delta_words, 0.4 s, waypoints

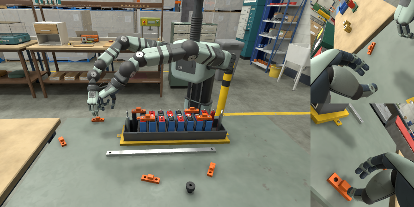R -316 513 844, 0 100 -1, 8 -1 -100, 28, tips 13 19 104, 20 59 105, 6 60 106, -8 34 55. L -211 402 709, -2 100 0, 96 2 26, 28, tips 13 -19 105, 20 -60 106, 5 -60 105, -9 -34 55. Base. Camera 572, 1 47 88, 100 -2 0

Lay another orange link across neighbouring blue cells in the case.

R left 1 down 35 away 2 tipaway 0 open 1t500499500i500500500r500500500 L right 0t500500500i500501500m500500500r500500500 B500500500
